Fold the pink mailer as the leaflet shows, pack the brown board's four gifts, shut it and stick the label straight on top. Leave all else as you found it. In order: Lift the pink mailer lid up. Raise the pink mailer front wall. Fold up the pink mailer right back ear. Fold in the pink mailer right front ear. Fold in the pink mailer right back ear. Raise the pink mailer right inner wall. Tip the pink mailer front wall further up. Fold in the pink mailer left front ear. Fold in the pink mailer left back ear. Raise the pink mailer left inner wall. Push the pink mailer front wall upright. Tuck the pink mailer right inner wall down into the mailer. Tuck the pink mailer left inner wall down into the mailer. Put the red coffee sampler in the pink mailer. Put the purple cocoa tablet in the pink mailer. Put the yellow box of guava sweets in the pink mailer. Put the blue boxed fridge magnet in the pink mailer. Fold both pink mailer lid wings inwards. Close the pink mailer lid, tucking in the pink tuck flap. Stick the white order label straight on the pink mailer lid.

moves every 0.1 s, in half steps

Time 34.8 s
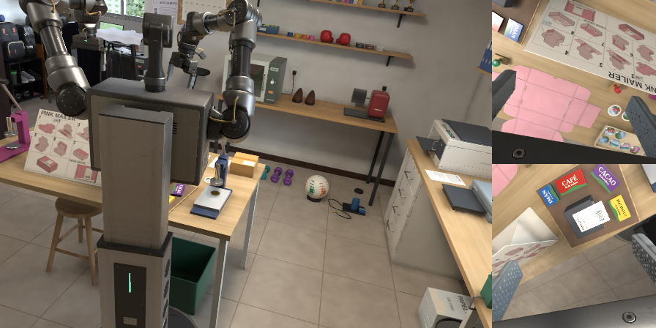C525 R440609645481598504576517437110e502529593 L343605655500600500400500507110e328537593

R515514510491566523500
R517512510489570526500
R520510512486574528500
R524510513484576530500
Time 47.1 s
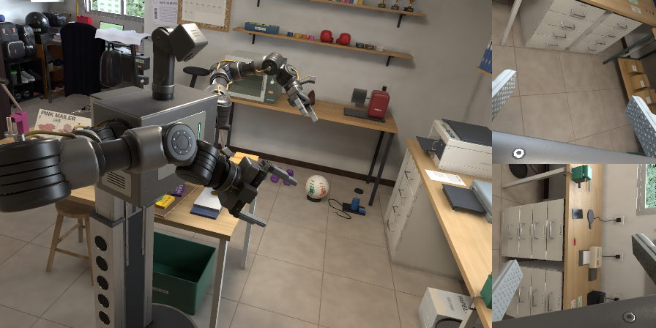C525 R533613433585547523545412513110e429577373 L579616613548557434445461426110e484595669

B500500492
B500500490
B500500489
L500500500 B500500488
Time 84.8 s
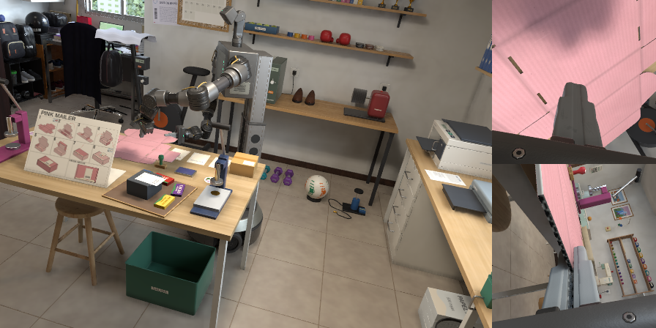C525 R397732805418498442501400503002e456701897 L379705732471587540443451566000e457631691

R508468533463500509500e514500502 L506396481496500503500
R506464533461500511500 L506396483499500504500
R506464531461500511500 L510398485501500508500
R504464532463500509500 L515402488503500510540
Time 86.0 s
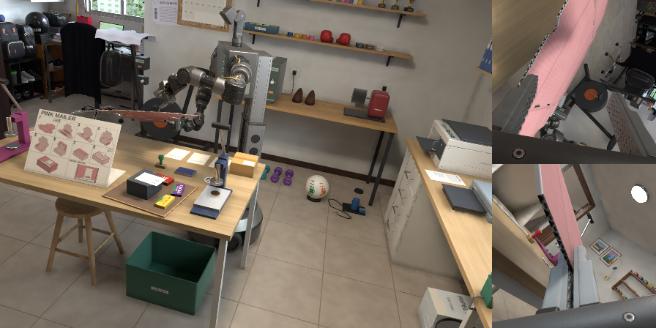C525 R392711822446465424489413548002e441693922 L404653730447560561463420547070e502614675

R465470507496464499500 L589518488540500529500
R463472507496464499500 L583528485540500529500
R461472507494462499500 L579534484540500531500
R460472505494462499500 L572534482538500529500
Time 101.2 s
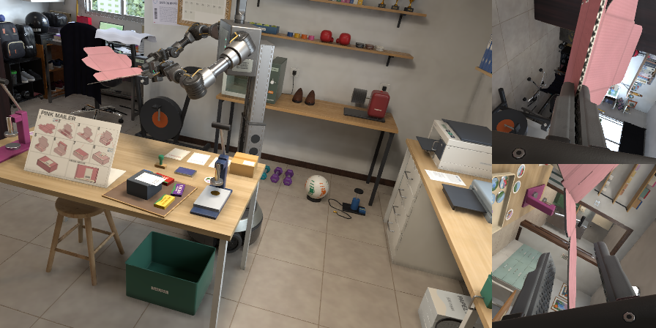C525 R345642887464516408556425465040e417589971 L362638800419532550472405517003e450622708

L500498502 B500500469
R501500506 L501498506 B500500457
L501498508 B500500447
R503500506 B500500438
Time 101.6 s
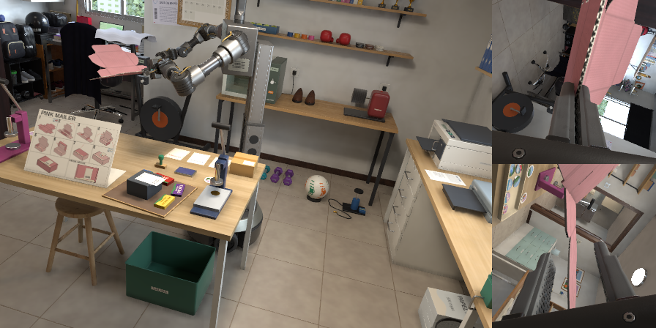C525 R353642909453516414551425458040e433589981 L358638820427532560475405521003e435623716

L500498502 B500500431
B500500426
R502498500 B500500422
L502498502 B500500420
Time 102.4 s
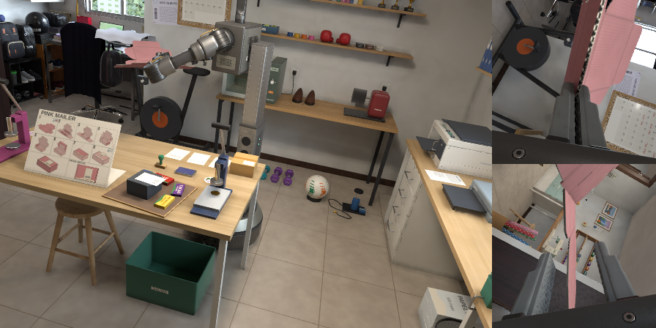C525 R398642967420516442528425440040e501589998 L366638885459533585486405529003e390623757

B500500444
B500500454
R498500498 L497498496 B500500466
R496500497 B500500477
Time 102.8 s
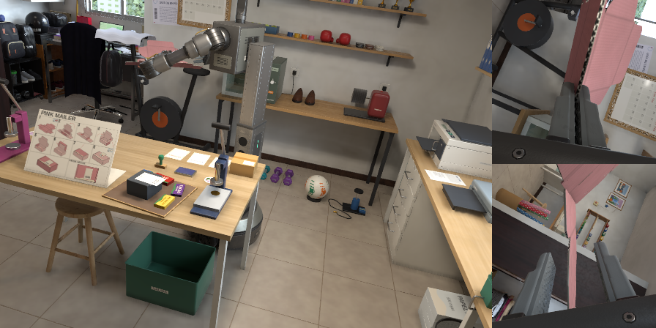C525 R414642979414516452521425438040e524589997 L372637901469533589490405531003e380623774

hold
R495498495 L497498494 B504500498
L499498496 B510500501
B519500501
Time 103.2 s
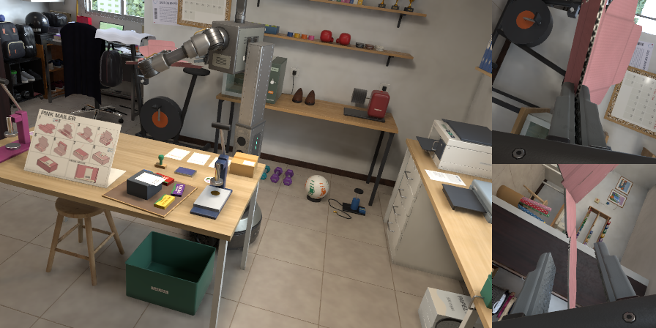C525 R414641981413516453520425437040e524589997 L371637903471532590490405531003e377622777

B527500501
L495504505 B535500501
B542500500
B549500500
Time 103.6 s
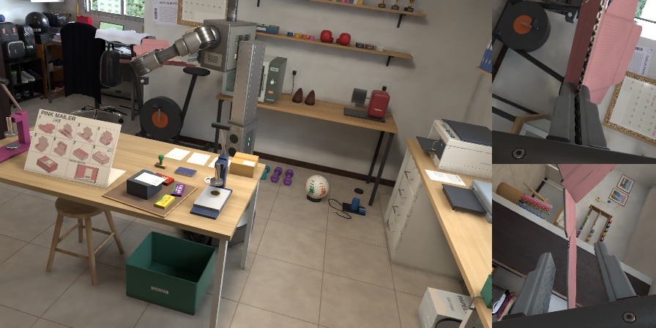C525 R400642988413516453520425437040e512589999 L357637911471532590490405531003e365623783

B555500501
B561500501
B564500501
B568500501
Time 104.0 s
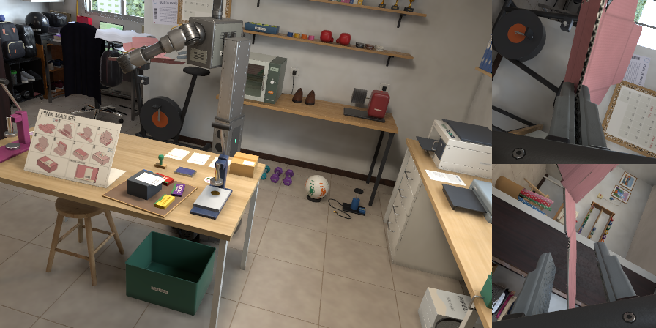C525 R376642999413516453520425437040e490589999 L333638922471532590490405531003e343623794

B571500501
R500500500 B572500501
B573500501
B573500501
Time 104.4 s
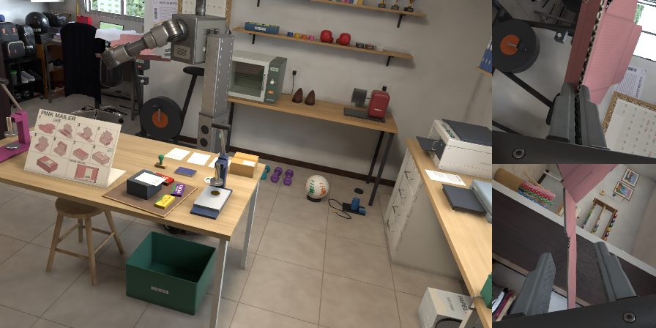C525 R349642999413516453520425437040e462589999 L306638936470532590490405531003e316623808

B573500501
B570500501
B568500501
B564500501
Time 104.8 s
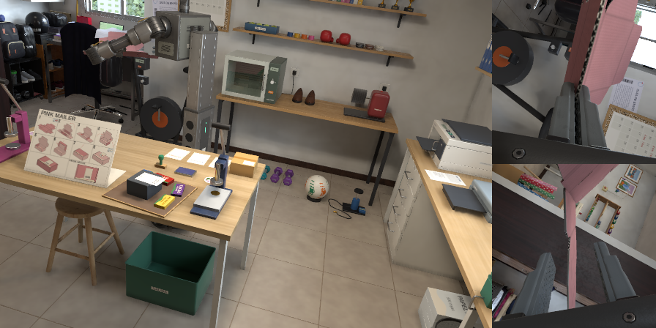C525 R322642999414516453520425437040e435589999 L279638949470533590490405531003e290623821

B559500501
B553500500
B546500500
B540500500
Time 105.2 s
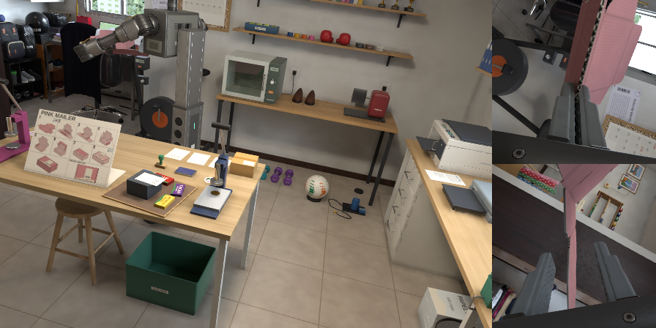C525 R302642999414517452520425437040e414589999 L260638958470533590490405531003e269623831

B532500501
B524500500
B517500500
B508500500
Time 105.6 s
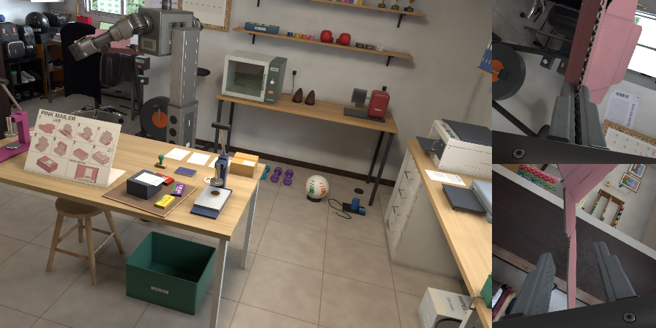C525 R293642999414517452520425437040e404589999 L251638962470533590490405531003e259623836

B502500502
B500500506
B500500513
B500500519
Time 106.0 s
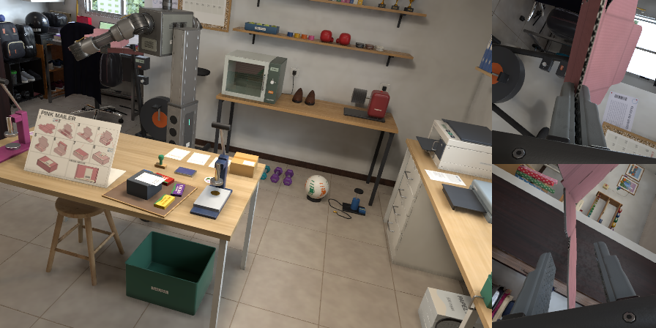C525 R291641999415516450522425438040e401589999 L251637959468532589489405531003e260623834

B500500525
R496500497 L496500499 B500500531
L499498496 B500500537
B500500542
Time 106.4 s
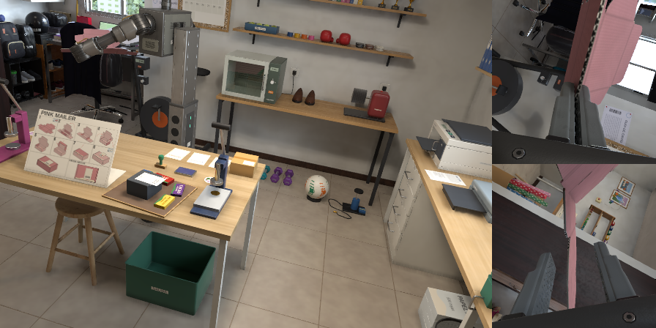C525 R277642999420516442528425440040e387589999 L245638946460532585486405529003e266623823

B500500548
B499500553
R498500498 L498500498502498500500 B500500557
L500498498 B500500562
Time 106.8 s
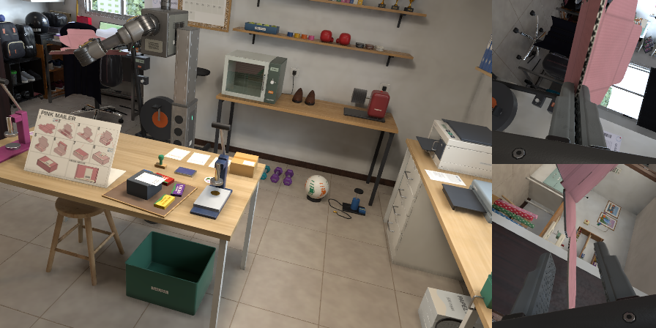C525 R258642999430516430537425445040e363589999 L239638923446532578481405526003e279623806

R500500498 B500500567
B500500570
B500500573
R500498498 B500500577
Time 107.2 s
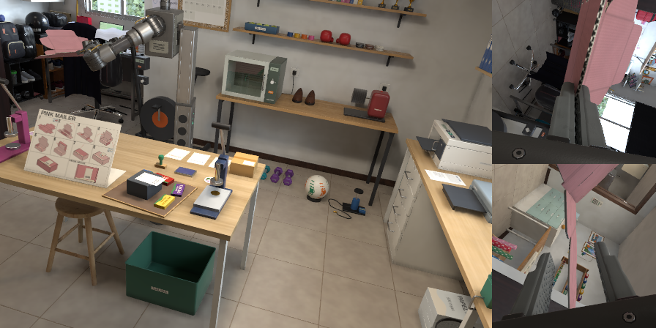C525 R238642980446516417547425454040e331589999 L237638892431532565476405522003e300623786

R500498498500498500500 B500500581
L502498498 B500500583
B500500585
B500500585
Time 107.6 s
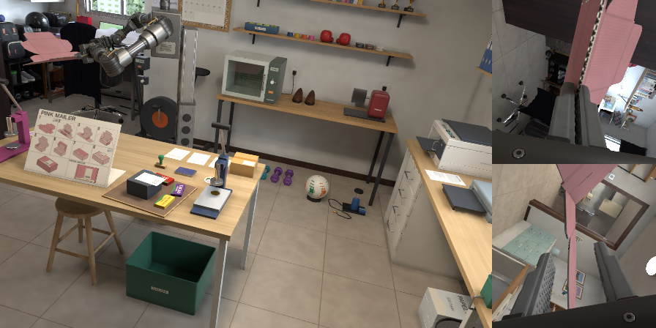C525 R222642942469516406557425468040e296589999 L243638856417532546472405515003e329623769

B500500588
B500500587
B500500589
B500500588
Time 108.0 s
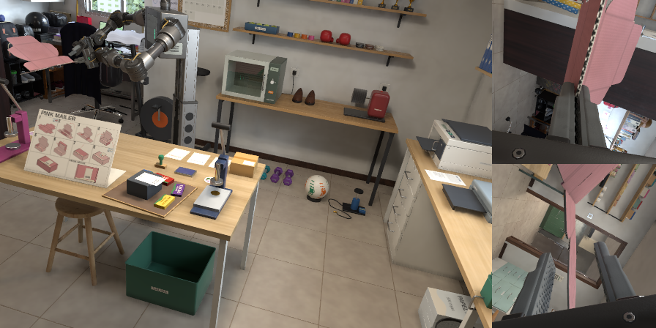C525 R216642899494516402564425483040e264589999 L259637821408532523469405508003e364623759

B500500589
B500500586
B500500586
B500500584
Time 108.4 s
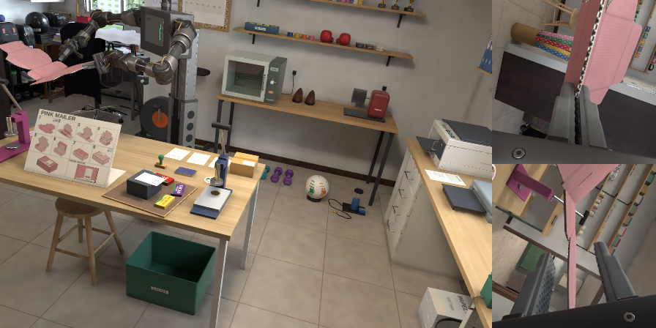C525 R220642861516516403566425498040e241589970 L279638795405532502468405500003e400623758

B500500581
B500500579
B500500575
B500500572
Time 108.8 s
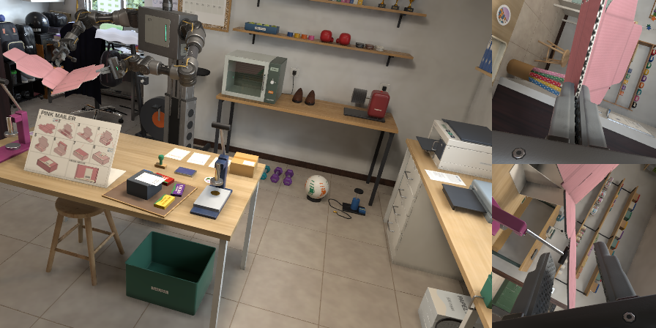C525 R235642820540516410564425515040e229589935 L309637771408532478469405492003e432623765

B500500569
R500500502 B500500563
B500500560
B500500554
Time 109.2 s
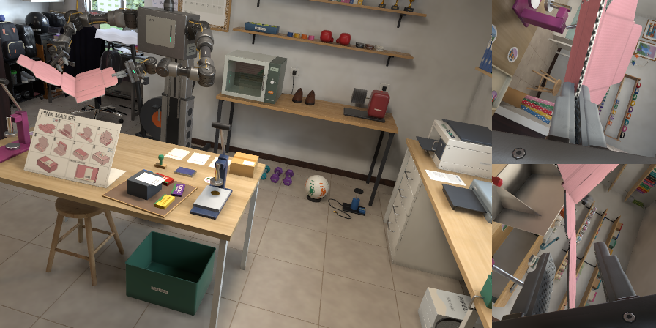C525 R252642794556516419560425526040e224589905 L334637759414532461471405486003e457623777

L498498502 B500500549
B500500545
R498500502 B500500540
B500500534
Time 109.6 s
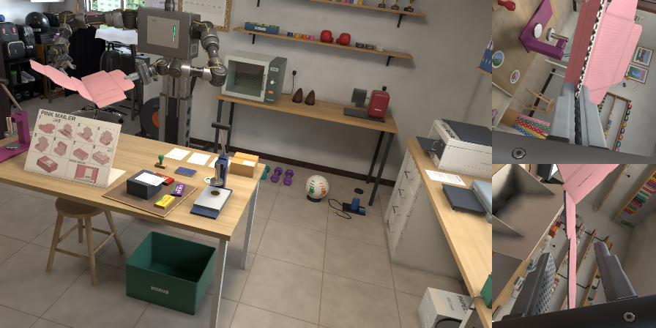C525 R267642778566516427556425534040e225589883 L352637754419532450473405483003e472623788

R500498502500502500500 B500500527
R498498502 L498498500 B500500522
B500500516
R499500504 L496498503 B500500509
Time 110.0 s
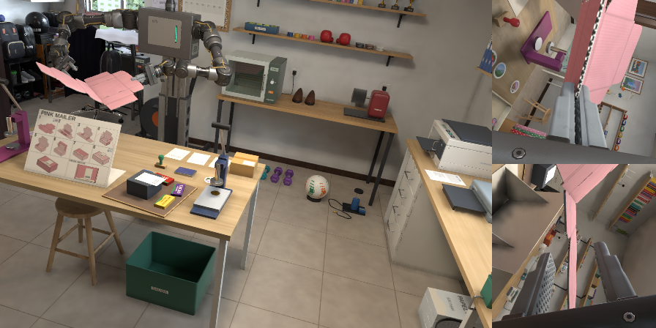C525 R274642771570516430555425537040e226589873 L360637752422532446474405481003e479623794

hold
R498500502
L500500500
hold
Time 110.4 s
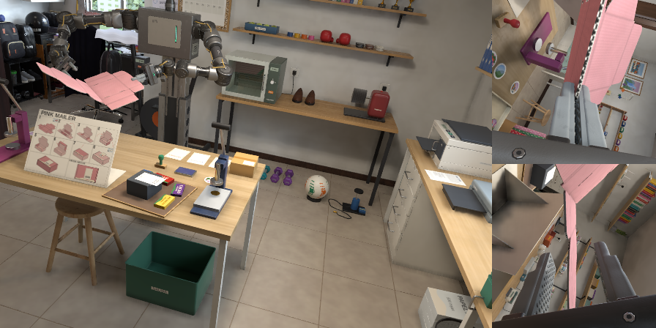C525 R274642771570516430554425537040e226589872 L360637752423532446474405481003e480623794

hold
R502500502504502497460 L503504506500498502500
R505508505524508485500 L514530526498488502500
R510516513547514472500 L527556553498478502500
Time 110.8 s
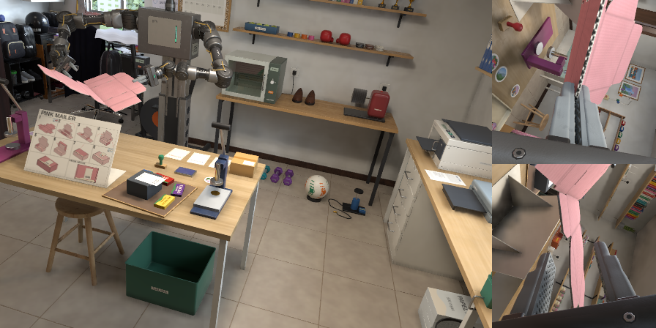C525 R274643772569519430550417526033e226589873 L362642755426532441475405480003e480626797

R514520516560518468500 L535572570498474502500
R520520517565520471500 L538576572498472502500
R530524516566520477500 L539580567498472502500
R541530517566522481500 L537580564498472500500
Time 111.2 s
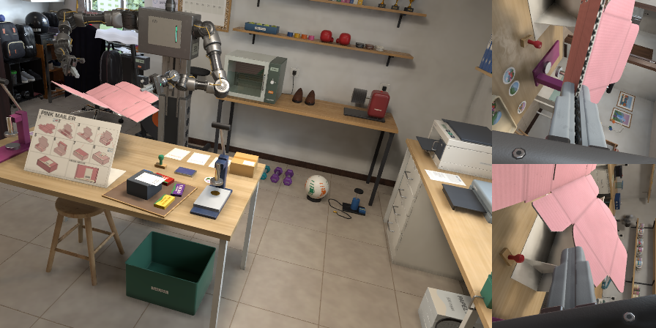C525 R279648775564538433533408479000e225586875 L370657769438531428480405476003e477649819

R554544513565524485500e504482469 L534584558496470501500e456586629
R566556512565526489500 L533590554498468500500
R572568509564528494500 L530594544498470500500
R571574507562530498500 L525598537498472500500
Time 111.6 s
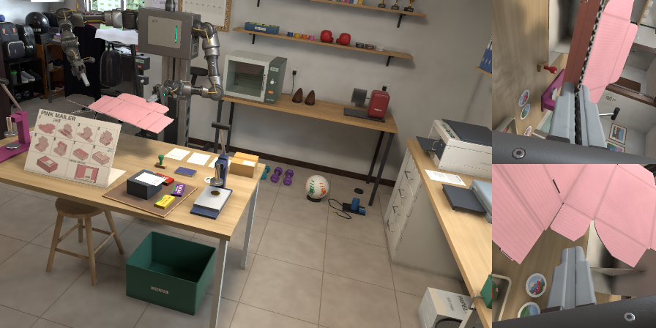C525 R293660778556562445517426435000e227584866 L376676780455530416486405473003e469664843

R569580503561532500500 L520602528496472503500
R564582500559536500500 L517604520498472502500
R557584507557542501500 L514604512498474500500e447516545
R553584517555546501500 L511604507498480500500
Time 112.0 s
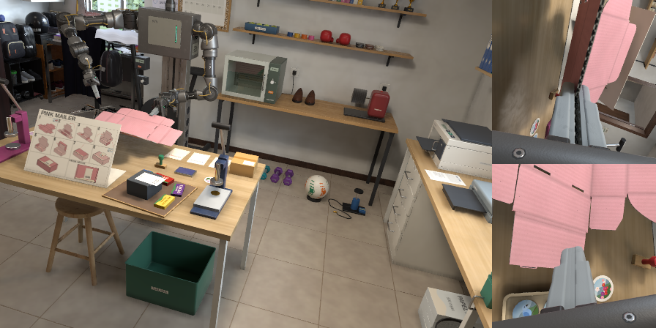C525 R306677779543582462495460409000e236588846 L379697783472528408492404473003e459669857

R548586540554556499500e553530427 L510604503500488500500
R546580557550560497500e545534446 L508600503
R530550544532542498500e528524470 L506574501506500499500
R511518519 L502544500514500496500
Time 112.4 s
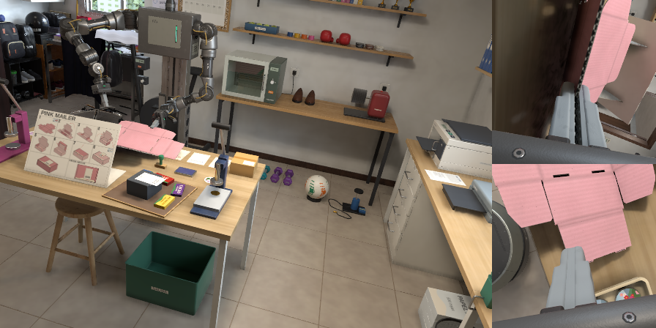C525 R313690787533591474464486408000e245594835 L381715783476531408492405470003e452669860

L499510496531500492500
L497492492547500488500
L497488492551502487500
L497498496547502486500
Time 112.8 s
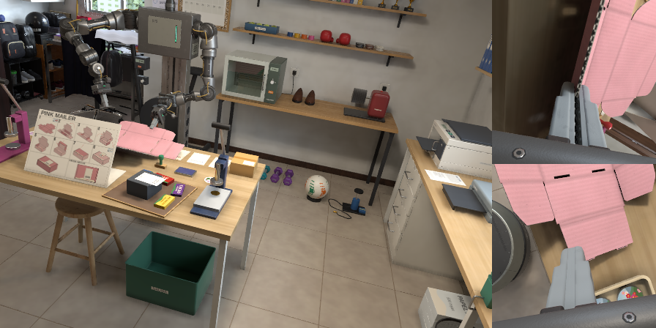C525 R313691788533591474464486408000e245594834 L380715782480558421484419444003e454669856

L497510496541502489500
L498518498539500491500
R500500500 L497522496539500491500
L497522494539500491500
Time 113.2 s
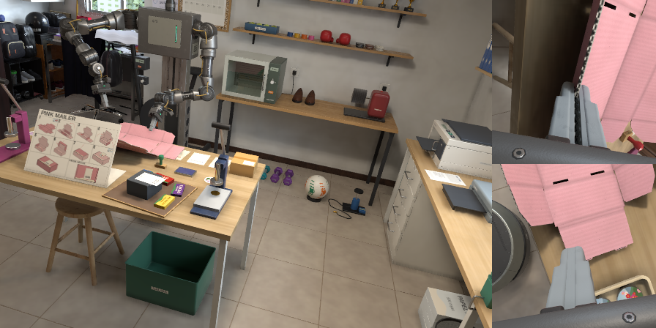C525 R313691788533591474464486408000e245594834 L380718781485578440479438425003e452668851

L499520492539500491500
L499518490539500489500
L499516490539500489500
L497514490539498491500
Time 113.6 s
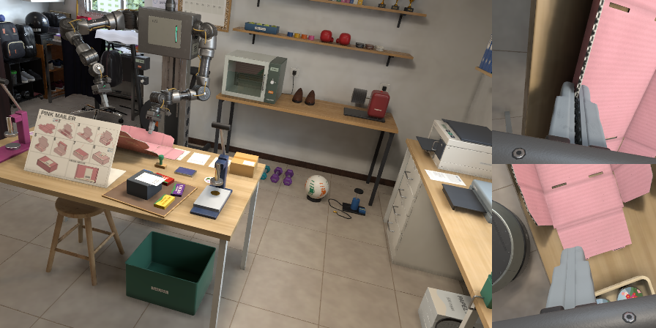C525 R313691787533591474464486408000e245594834 L379721779491592462475461411003e444668849

L497508494526498495500
hold
hold
L500510502504500499500
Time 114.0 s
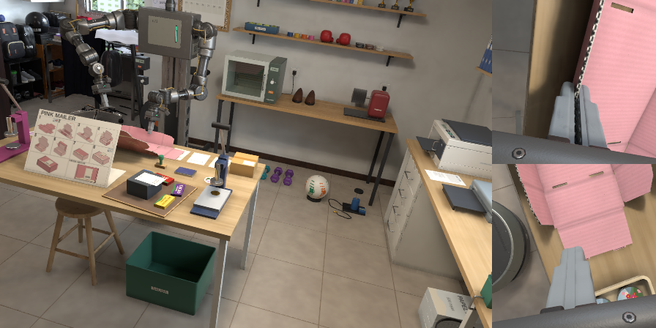C525 R313691788533591474464486408000e245594834 L379721778492595468475467409003e439667848

hold
hold
R499500496
R501502496
R501502496
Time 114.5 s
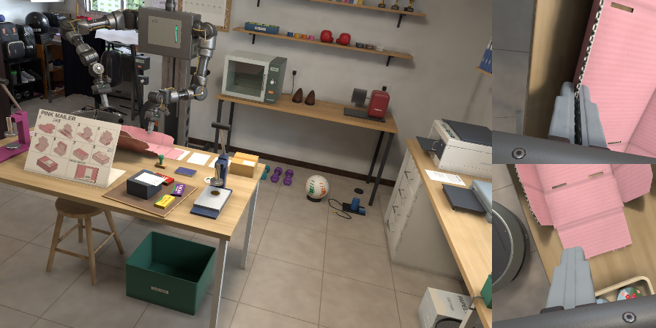C525 R313691787533591474464486408000e246594834 L379721778492595468474468409003e439667848

hold
hold
hold
R529526524499514496500 L500506502
R559552549501528492500 L500502502
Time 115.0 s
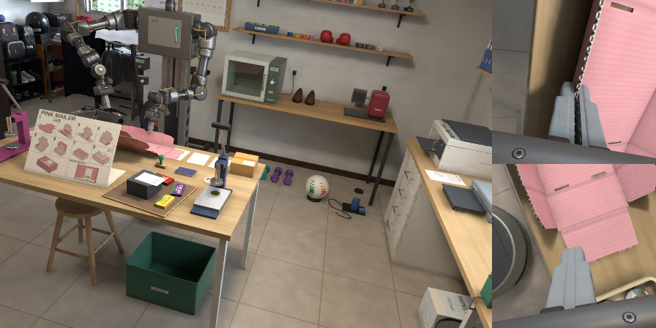C525 R317694790533590472458487410000e246596834 L379721778492595469475468409003e439667848

R573566563501536492500
R572568557501536490500e531584506
R565582536503536490500e541588505
R555594507502536488500e551590505
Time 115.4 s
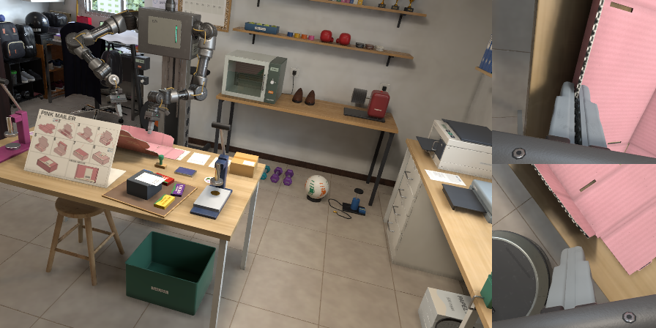C525 R331710799531588465436492424000e252614835 L379721779492595469475468409003e439668848

R546600480504536487500e557586505
R534596465504532487500e557576503
R504550451503520492500e532532496
R476498439501506496500e504486485
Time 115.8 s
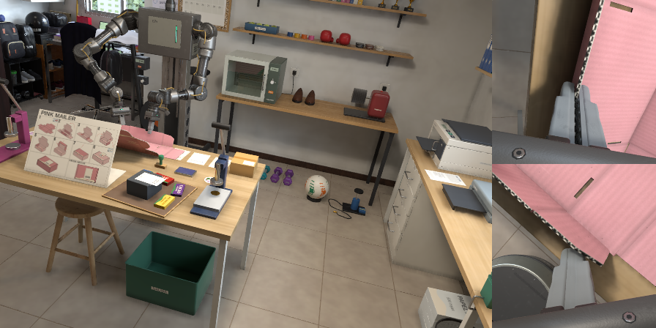C525 R335724792531587461422499437000e263628836 L379721779492595469475468409003e439668848

R477472430502500498500e501468474
R499474434e516476466
R524478436502498498500e529486462
R537484447e537492463
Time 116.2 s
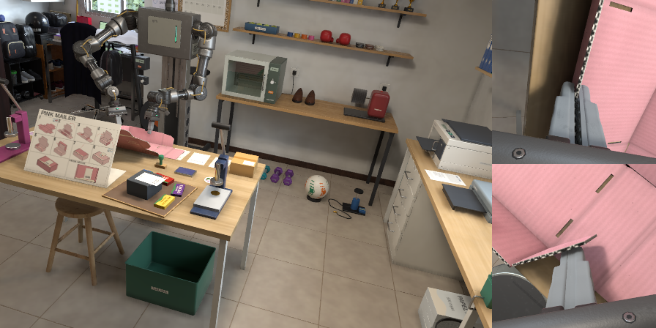C525 R336719779533587463423502436000e266623829 L379721778493595469475468409003e439668848

R545490462
R549492471502500498500
R551500485502498498500 L500502502
R550502494502498498500
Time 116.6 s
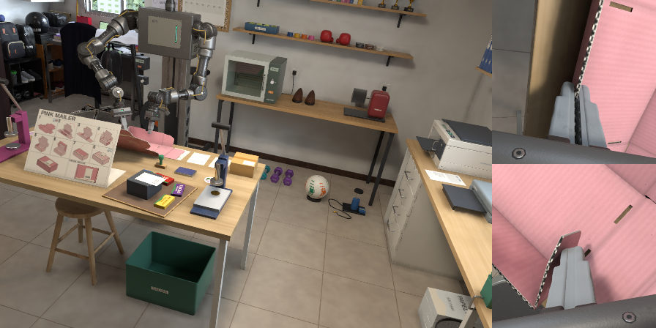C525 R346719774534587464424503435000e274624824 L379721778493595469475468409003e439668848

R545506504
R537506507502498500500
R523506509
hold
